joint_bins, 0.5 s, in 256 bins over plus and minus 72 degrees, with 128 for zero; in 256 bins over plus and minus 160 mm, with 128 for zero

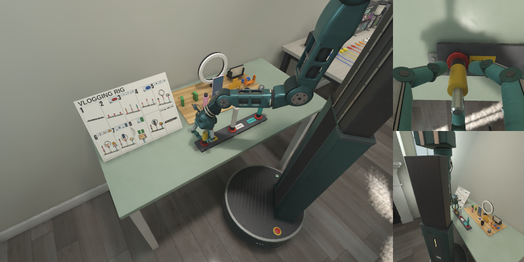R joints -4 -3 85 12 -43 162, 417 41 67, 0 1 -100, -96 -28 0, 36, tips 0 -27 152, 23 13 152, -23 13 152. Torso joints 838. Base. Camera 303 674 846, 16 -64 -76, -97 -24 0

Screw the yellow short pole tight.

143 139 115 177 83 22 65 128 128 128 128 128 128 128 128 128 128 128 128 128
